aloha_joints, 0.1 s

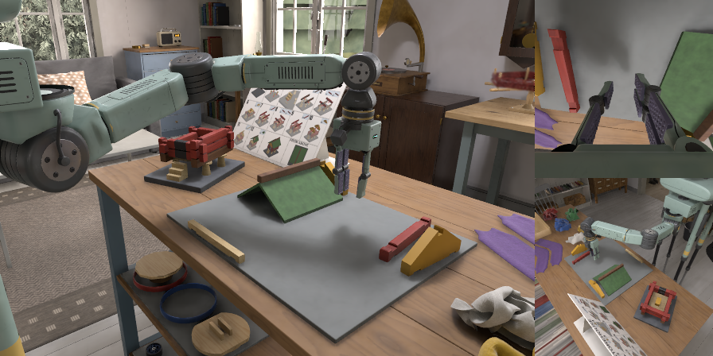R joints -20 104 89 80 76 94 108, 771 -209 906, -1 1 -100, -20 98 1, 34. Torso joints 618. Base. Camera 112 -749 1253, 58 73 -37, 78 -62 0
[-0.346, 1.813, 1.556, 1.396, 1.332, 1.635, 1.880, 0.28, 0.618, 0.000, 0.000, 0.000]

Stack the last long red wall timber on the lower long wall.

[-0.210, 1.791, 1.585, 1.279, 1.357, 1.621, 1.891, 0.28, 0.618, 0.000, 0.000, 0.000]
